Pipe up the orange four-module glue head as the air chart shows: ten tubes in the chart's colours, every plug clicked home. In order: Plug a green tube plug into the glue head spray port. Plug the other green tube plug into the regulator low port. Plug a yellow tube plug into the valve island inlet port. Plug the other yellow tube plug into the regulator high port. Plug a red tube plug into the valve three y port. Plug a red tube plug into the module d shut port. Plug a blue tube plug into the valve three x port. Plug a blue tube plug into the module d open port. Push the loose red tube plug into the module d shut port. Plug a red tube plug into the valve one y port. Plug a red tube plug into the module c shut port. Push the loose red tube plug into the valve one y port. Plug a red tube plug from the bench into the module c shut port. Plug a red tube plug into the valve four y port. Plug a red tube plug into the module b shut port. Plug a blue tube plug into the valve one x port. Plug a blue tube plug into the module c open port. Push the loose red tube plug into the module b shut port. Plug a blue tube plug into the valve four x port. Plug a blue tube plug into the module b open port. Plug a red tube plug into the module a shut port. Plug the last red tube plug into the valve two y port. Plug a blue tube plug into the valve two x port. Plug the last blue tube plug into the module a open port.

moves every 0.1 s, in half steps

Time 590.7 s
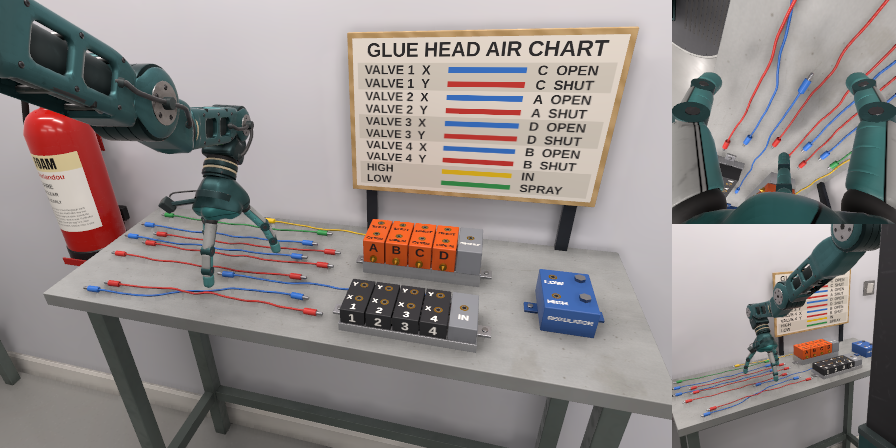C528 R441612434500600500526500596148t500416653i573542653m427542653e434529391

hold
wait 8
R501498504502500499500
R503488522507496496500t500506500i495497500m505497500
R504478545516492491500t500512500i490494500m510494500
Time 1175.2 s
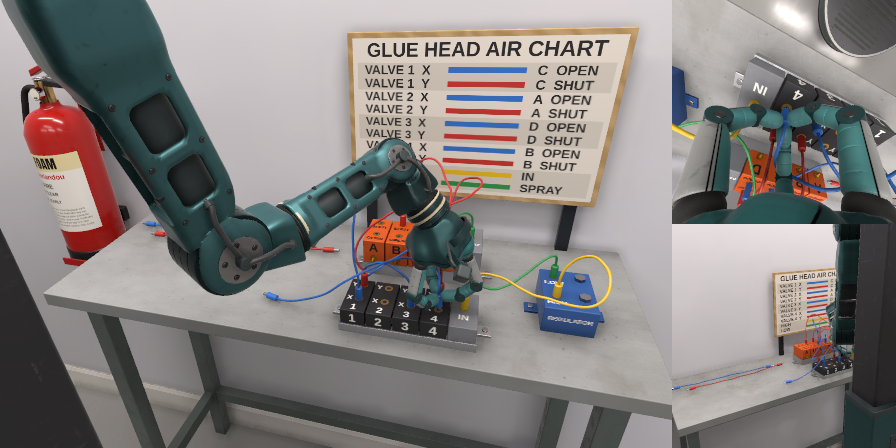C528 R533614397507600504407505536007t500490635i512507636m490506636e464560357

R500502496
R500504496
R499508498
R499510498
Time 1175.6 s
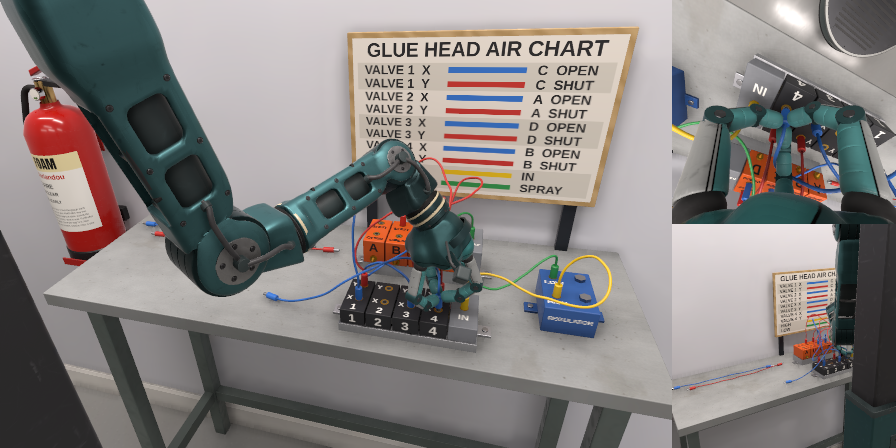C528 R533614397508600505407506536007t500490635i512507636m490506636e463561356

R501512497
R502514499
R500514500
hold
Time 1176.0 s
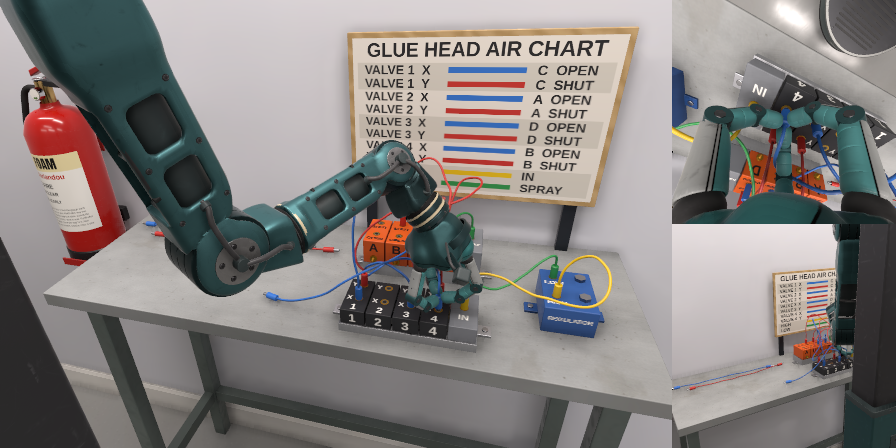C528 R533615397508600505407506536007t500489635i512507636m490506636e463560356

hold
R501516497
R502520499
R500522500
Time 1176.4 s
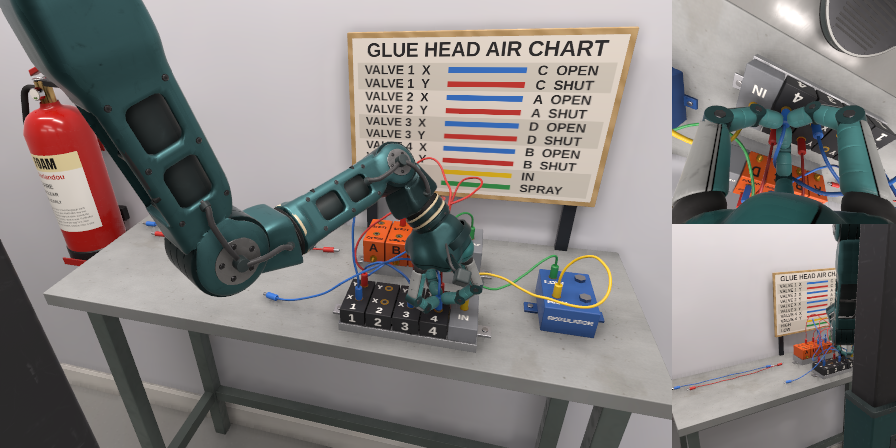C528 R533616397508600505407506535007t500489635i512507636m490506636e463561356

R500524500
R500522500
R500524500
R500528500
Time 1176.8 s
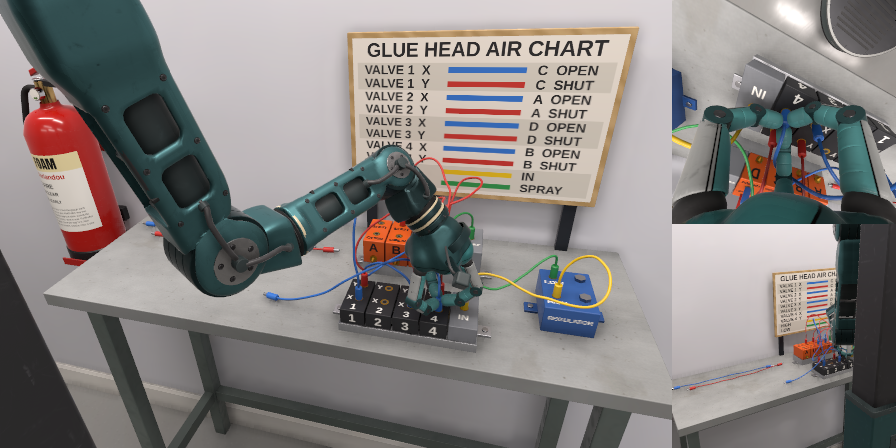C528 R533616397509599505407506535007t500489635i512507635m490506635e463560356

R500530500
R500530500
hold
hold
R500514500t500515490i478487483m522487481
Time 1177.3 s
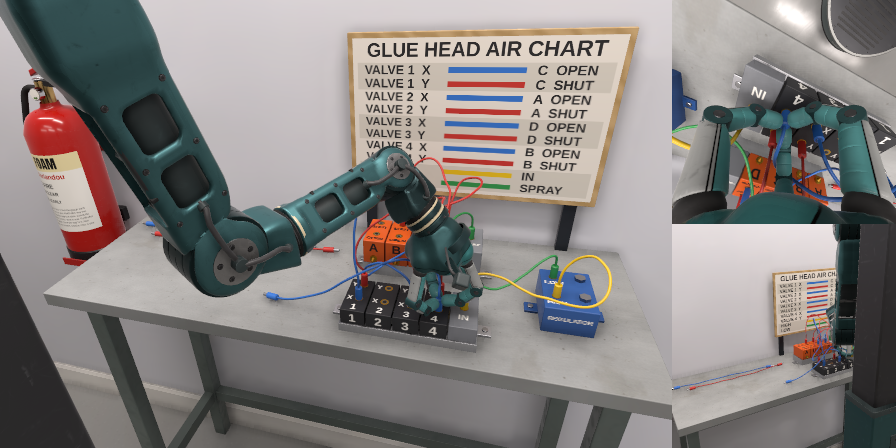C528 R533616397509599505407506536008t500489634i512507634m490506635e463560356

R500504500
R500502500t500509493i484491488m516491487
Rt500498499i496498497m503498496
Rt500490501i506503501m493504500
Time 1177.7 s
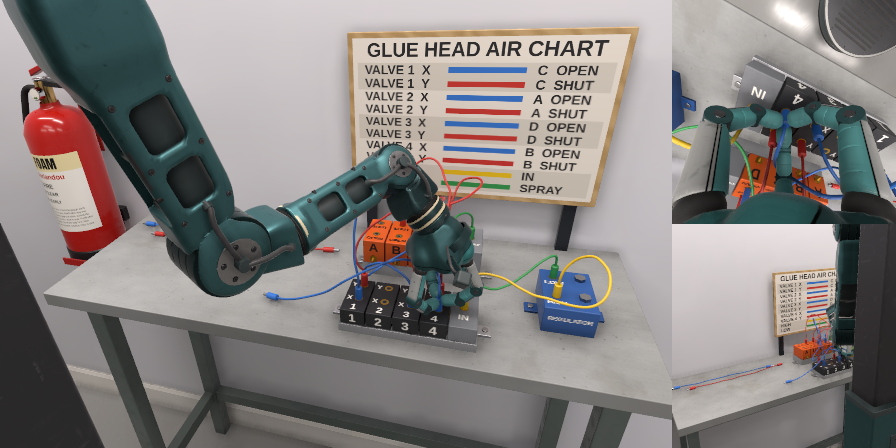C528 R533616397507600505407505536007t500489635i512507635m490506636e463561356

Rt500489502i507504501m491505500
Rt500490502i509505502m490506501
Rt500496501i505503501m492505501
Rt500499500i501501500m494504501
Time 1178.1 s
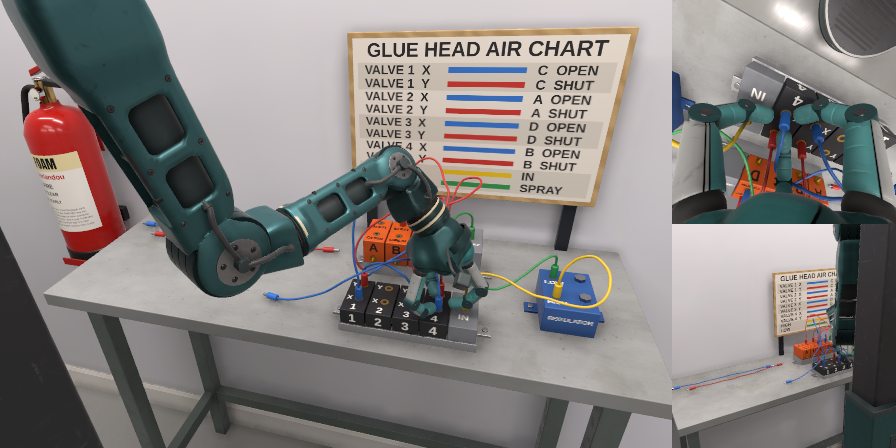C528 R533617397507600505407505536027t500478636i519511637m482510636e463561356

R501498502t500499500i501501500m493504501
R501488502t500498500i502501500m493504501
R499480503
R497472499502500499500m495503501
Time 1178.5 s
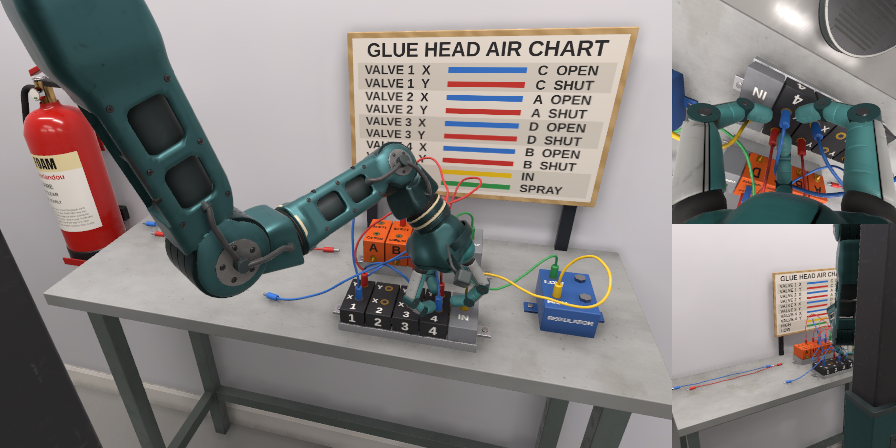C528 R533615396508600505407505536032t500476636i521512637m477513636e463561356

R495466493506500498500
R490462476508500499500m497501501
R484456457511500500500m499501501
R476450438513500501500m501500500
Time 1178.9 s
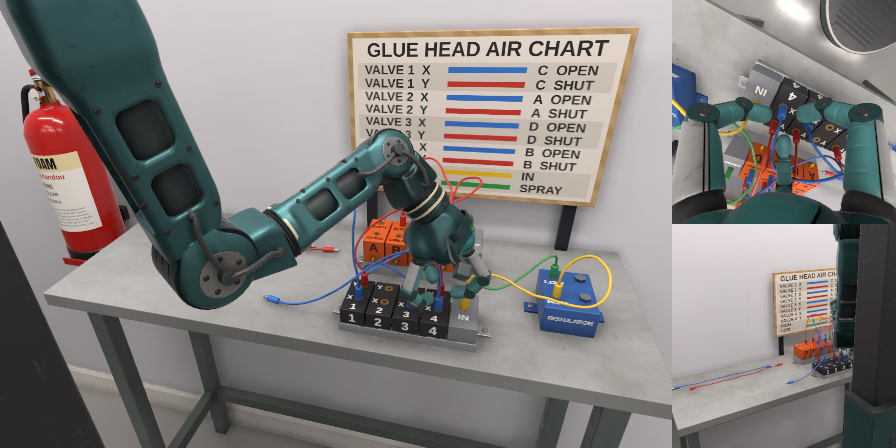C528 R532607392508599510407504536036t500476637i521512637m474515637e459562352

R469448431514502503500m503498500
R453446439513512505500m504498499
R438442455511524511500
R420444484508534514500
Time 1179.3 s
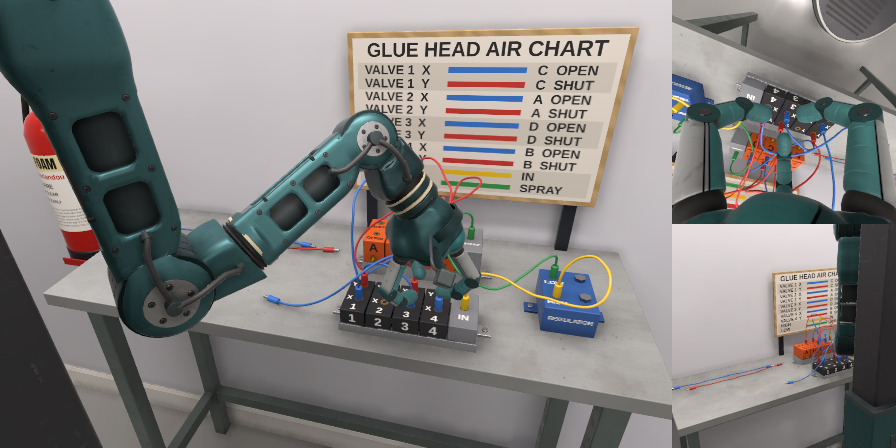C528 R522595380507598519410497544033t500476637i521512637m478513637e450563344

R415450510504534516500m501499500
R442470516501522513500
R477490507
hold
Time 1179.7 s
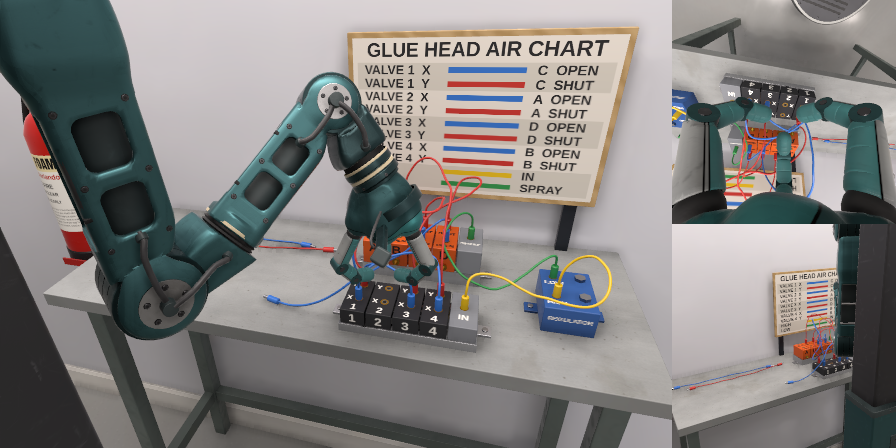C528 R510588381503598521419490557032t500476637i521512637m479512637e449563344

hold
hold
R488500507512510504500
R474500515525520509500
